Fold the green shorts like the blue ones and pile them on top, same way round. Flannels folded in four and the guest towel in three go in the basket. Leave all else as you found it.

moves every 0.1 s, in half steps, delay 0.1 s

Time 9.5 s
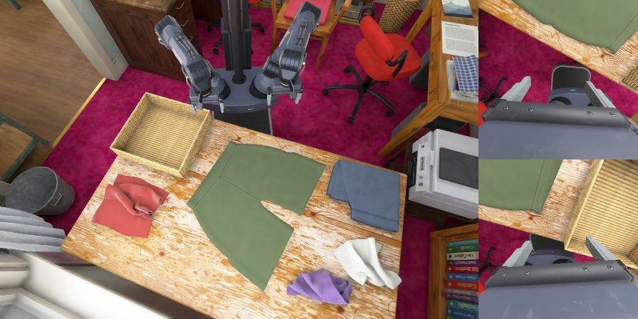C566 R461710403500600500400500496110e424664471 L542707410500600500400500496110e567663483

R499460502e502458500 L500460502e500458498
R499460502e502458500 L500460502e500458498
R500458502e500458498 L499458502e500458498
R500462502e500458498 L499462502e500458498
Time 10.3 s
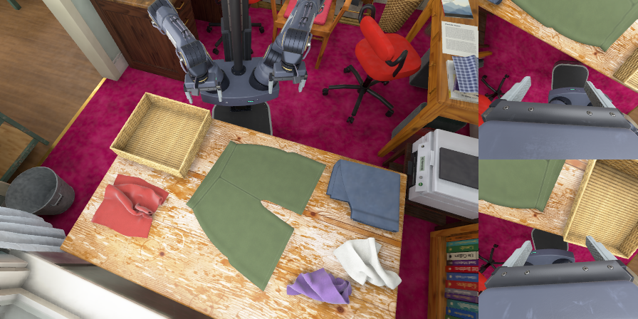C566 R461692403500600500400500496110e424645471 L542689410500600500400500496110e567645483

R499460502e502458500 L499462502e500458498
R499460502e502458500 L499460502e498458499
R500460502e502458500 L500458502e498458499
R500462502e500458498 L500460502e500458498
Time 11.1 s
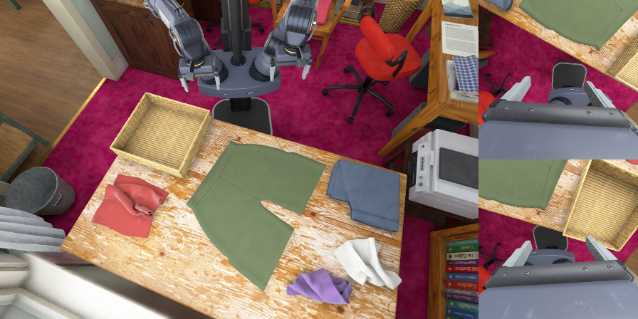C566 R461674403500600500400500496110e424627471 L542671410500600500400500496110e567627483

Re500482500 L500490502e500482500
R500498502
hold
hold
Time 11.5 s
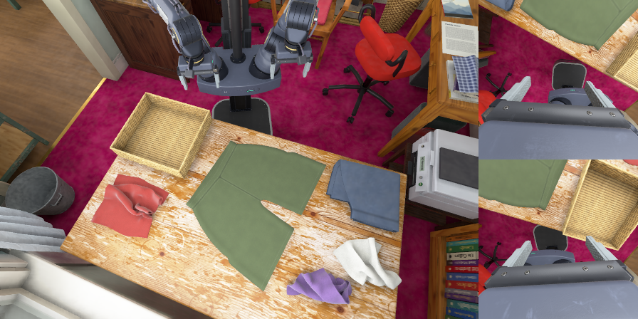C566 R461672403500600500400500496110e424623471 L542669410500600500400500496110e568622483

hold
R462486514496506501500 L529486491496504501500
R426470525492514502500 L558474477492508500500
R409464531492518502500 L574468473490510501500
R411466531492516502500 L571470472490510501500
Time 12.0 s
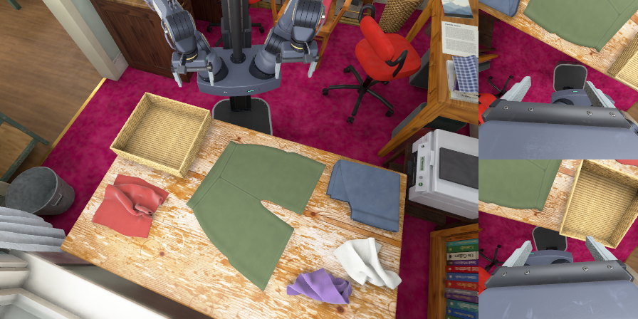C566 R453669405500600498400500501110e420622477 L548666407500600498400500499110e568623484

R412466528492516502500 L573470469490510501500
R413466530492516502500 L571470470490510501500
R410466529492518502500 L573468469490510501500
R410466529492518502500 L571468472490510501500
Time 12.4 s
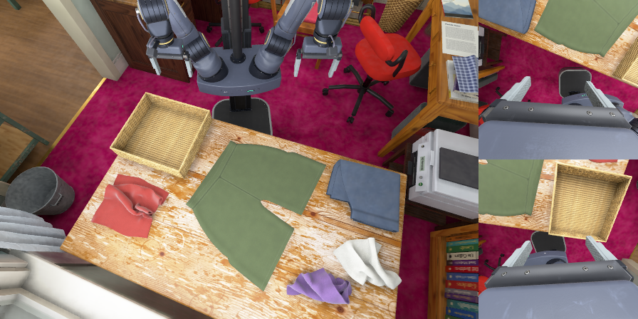C566 R435661411498600492401499513110e415623489 L564659401498600490400499507110e569623482

R412466528492516502500 L571470472490510501500
R415466530492516502500 L571470470490510501500
R413464530492518502500 L571470470490510501500
R409464531493518504500 L573470469489510499500
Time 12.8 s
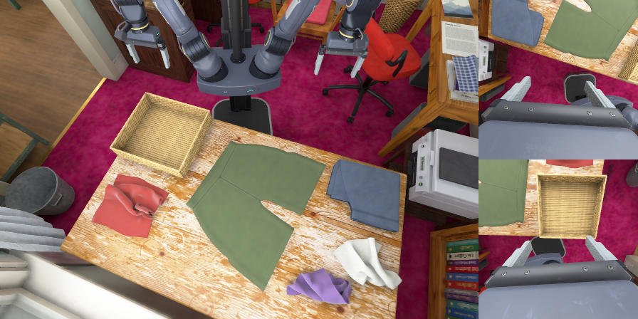C566 R413653417496599486404500527110e412624499 L581651393496598483401499516110e571626473

R412466528493516504500 L571470472489508499500
R416468527492516502500 L567472473492508500500
R449482517 L541484483494506500500
hold
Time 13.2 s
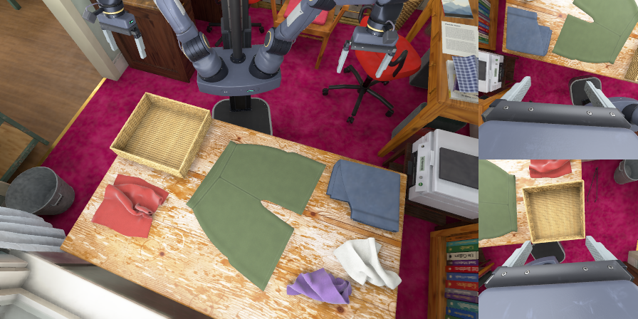C566 R397646422493598481407500538110e412624502 L594646388495597477402500521110e573631463

hold
R501502504
hold
hold
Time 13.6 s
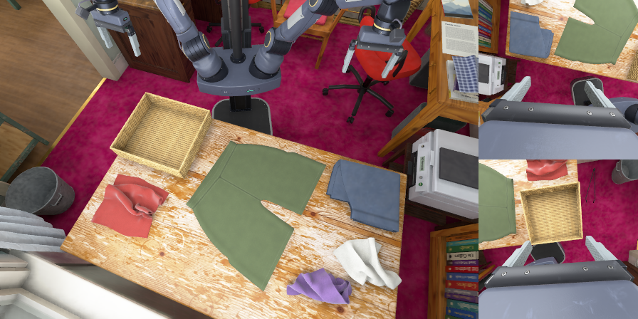C566 R394645423492598481408500539110e412624502 L596645387495597476403500523110e574632461

L499504504
R501502504 L498504507
hold
hold
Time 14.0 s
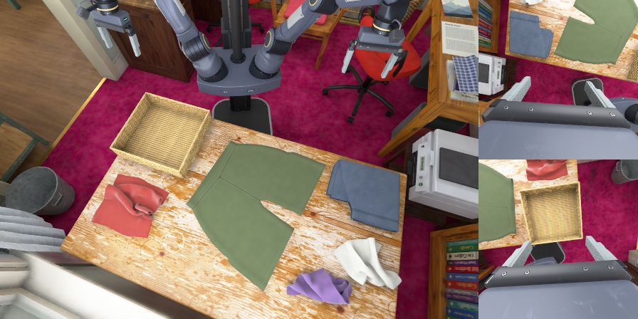C566 R395645423492598481408500538110e412624503 L596645387495597476403500523110e574632462

hold
L500502502
R500494502e500492498 L501494504e500496492
R500478502e500476498 L499478504e500480494
R501462504e500462498 L499462504e500466492
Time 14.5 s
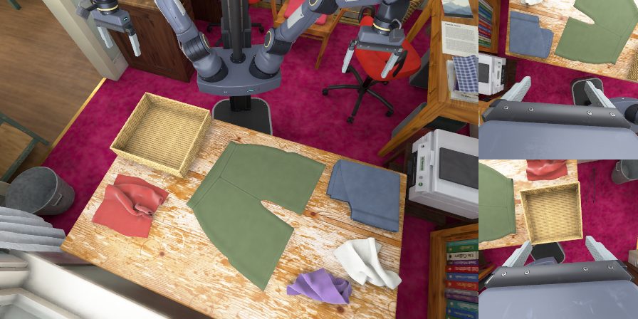C566 R395645423492598481408500538110e412624503 L596645387495597476403500523110e574631462

R499452504e500458494 L499452504e498466482
R499454502e500458494 L500454502e497468480
R500458500e501458496 L500458502e499466486
R500462502e500458498 L499462504e500462494
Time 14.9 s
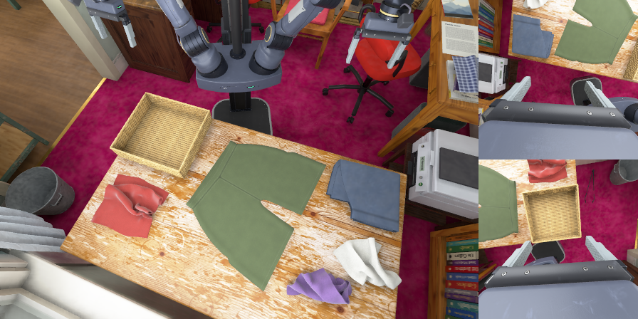C566 R395635423492598481408500538110e412615502 L596635387495597476403500523110e573624460

R501462504e500460498 L499462504e501462496
R501464504e500460500 L499466504e499462496
R499464502e501460498 L499466502e499462496
R499468502e500458500 L499468502e500458502
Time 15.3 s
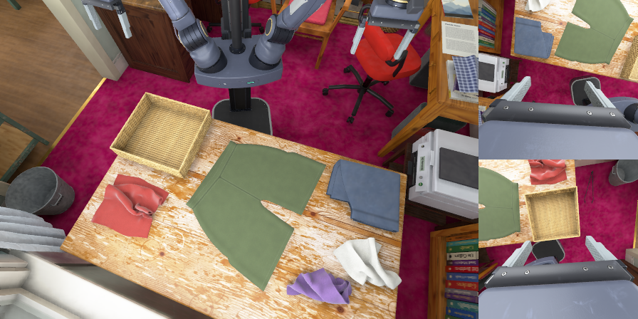C566 R395626423492598481408500538110e412607502 L596626387495597476403500523110e573616460

R500480502e499464504 L499480504e503458512
Le500478508
hold
hold
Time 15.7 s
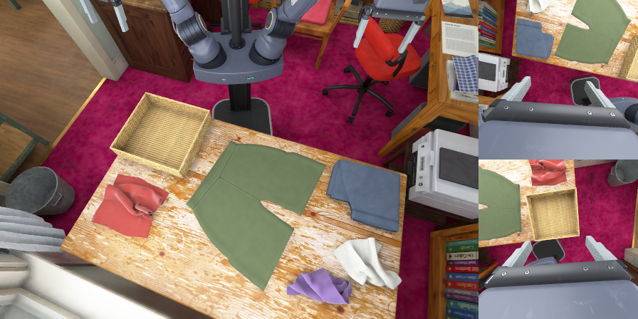C566 R395622423492598481408500538110e412600503 L596621387495597476403500522110e574608462

hold
hold
B501501498
B506506491
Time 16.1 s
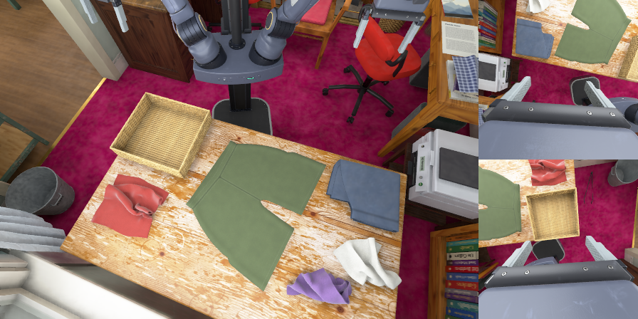C566 R395622423492598481408500538110e412601503 L596622387495597476403500523110e574608462

L500502502 B512513481
B520520470
B527526461
B533532452
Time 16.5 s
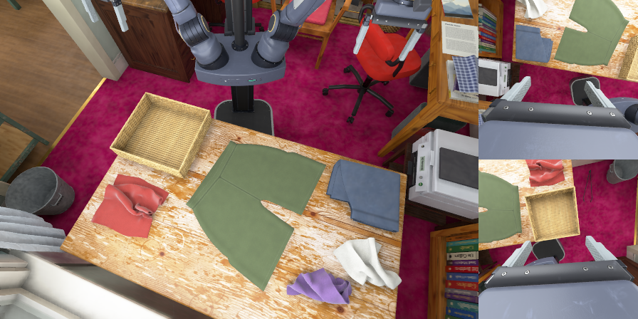C566 R395622424491598481410500543110e417601502 L594621378494597476404501528110e576608453

B538537443
B543541435
B547544431
B550546427
